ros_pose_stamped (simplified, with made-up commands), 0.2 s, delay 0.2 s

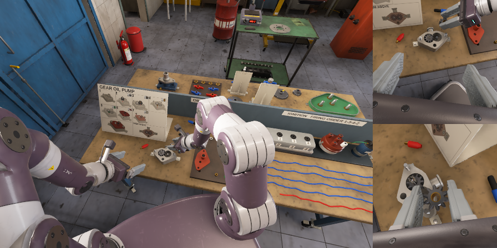R 489 -95 108, 51 46 -73, 68 -74 1, 39. L 358 95 283, 45 -51 -73, -75 -66 -1, 94. Base. Camera 14 -22 907, 58 -18 -79, -30 -95 0
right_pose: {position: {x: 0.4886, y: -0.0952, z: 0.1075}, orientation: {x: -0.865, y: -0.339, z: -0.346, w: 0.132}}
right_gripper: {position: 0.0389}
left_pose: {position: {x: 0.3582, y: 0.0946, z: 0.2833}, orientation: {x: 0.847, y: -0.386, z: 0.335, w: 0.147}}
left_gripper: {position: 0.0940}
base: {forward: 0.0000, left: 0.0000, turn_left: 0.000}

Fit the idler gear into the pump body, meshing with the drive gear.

right_pose: {position: {x: 0.4787, y: -0.0562, z: 0.0830}, orientation: {x: -0.851, y: -0.372, z: -0.341, w: 0.146}}
right_gripper: {position: 0.0290}
left_pose: {position: {x: 0.3579, y: 0.0948, z: 0.2834}, orientation: {x: 0.847, y: -0.386, z: 0.335, w: 0.147}}
base: {forward: 0.0000, left: 0.0002, turn_left: 0.000}
